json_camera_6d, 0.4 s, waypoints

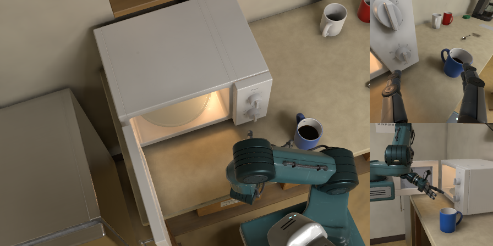R 257 50 1483, 42 -58 69, 91 27 -33, 106, tips 0 -64 122, 10 62 123, -10 62 123. Camera 1523, -7 -41 -91
{"arm": {"position": [0.257, 0.050, 1.483], "rotation": [-0.005, -0.767, -0.641, 0.907, 0.266, -0.326], "gripper": 0.106, "thumb": [0.000, -0.064, 0.122], "index": [0.010, 0.062, 0.123], "middle": [-0.010, 0.062, 0.123]}}

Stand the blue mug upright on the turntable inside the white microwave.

{"arm": {"position": [0.285, 0.053, 1.498], "rotation": [0.026, -0.727, -0.686, 0.871, 0.354, -0.342], "gripper": 0.106, "thumb": [0.000, -0.063, 0.122], "index": [0.010, 0.062, 0.123], "middle": [-0.010, 0.062, 0.123]}}
